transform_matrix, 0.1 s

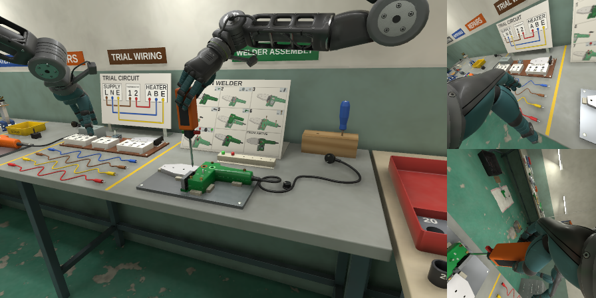R 122 16 267, 23 53 -82, -89 45 3, 36, tips 14 21 124, 24 71 125, 7 71 126, -10 43 56. L 222 300 195, 5 -14 -99, -97 -25 -1, 96, tips 15 12 123, 21 -106 124, 4 -106 125, -13 -107 122. Base. Camera -571 6 399, 93 -10 -36, -13 -99 -4
right matrix: -0.382 -0.894 0.232 0.122 -0.723 0.446 0.527 0.016 -0.575 0.033 -0.818 0.267; gripper: 0.036; thumb: 0.014 0.021 0.124; index: 0.024 0.071 0.125; middle: 0.007 0.071 0.126; ring: -0.010 0.043 0.056
left matrix: 0.243 -0.969 0.047 0.222 -0.958 -0.247 -0.143 0.300 0.150 -0.010 -0.989 0.195; gripper: 0.096; thumb: 0.015 0.012 0.123; index: 0.021 -0.106 0.124; middle: 0.004 -0.106 0.125; ring: -0.013 -0.107 0.122
base: 0.000 0.000 0.000

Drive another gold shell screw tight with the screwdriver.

right matrix: -0.419 -0.874 0.248 0.112 -0.706 0.485 0.516 0.022 -0.571 0.041 -0.820 0.253; gripper: 0.021; thumb: 0.016 0.055 0.112; index: 0.021 0.054 0.121; middle: 0.006 0.054 0.118
left matrix: 0.243 -0.969 0.048 0.223 -0.958 -0.247 -0.143 0.300 0.151 -0.011 -0.989 0.195
